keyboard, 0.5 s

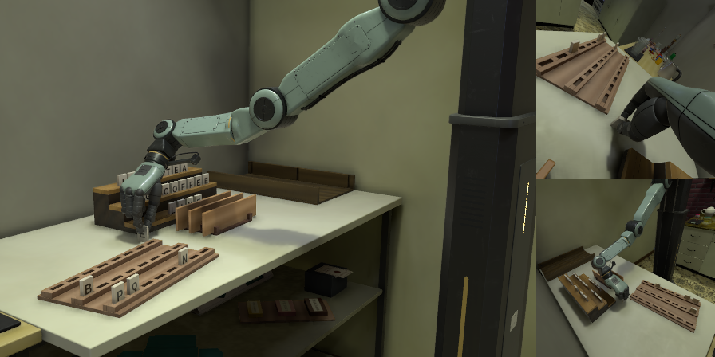R -315 434 1478, -4 100 -8, -47 -9 -88, 0, tips 19 43 149, 22 71 150, 8 53 78, -14 50 70. Base. Camera 477, 0 20 98, 100 -1 0

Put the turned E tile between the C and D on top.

> d6 r26 s5 i5 e4 l3 z5 thumb 0 -3 0 index 0 2 0 middle 0 -3 8 ring 1 0 9
